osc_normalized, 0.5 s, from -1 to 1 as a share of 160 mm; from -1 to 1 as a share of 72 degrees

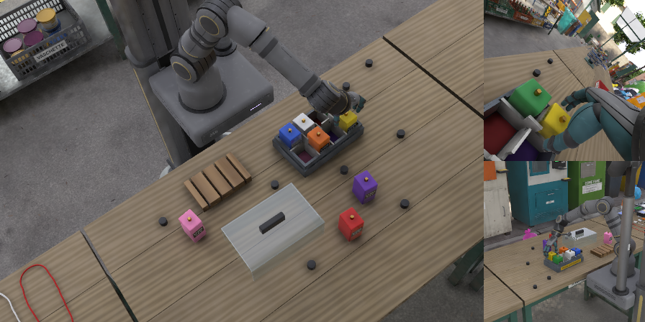R 423 253 82, 0 0 -100, -6 100 0, 62, tips 12 2 105, 20 77 106, 5 76 106. Base. Camera 1025 -375 1285, -47 23 -85, 57 81 -10

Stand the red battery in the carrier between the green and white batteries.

[0.207, -0.161, 0.294, 0.001, -0.002, -0.188, -0.55, 0.000, 0.000, 0.000, 0.000, 0.000, 0.000, 0.000, 0.000, 0.000, 0.000, 0.000, 0.000]
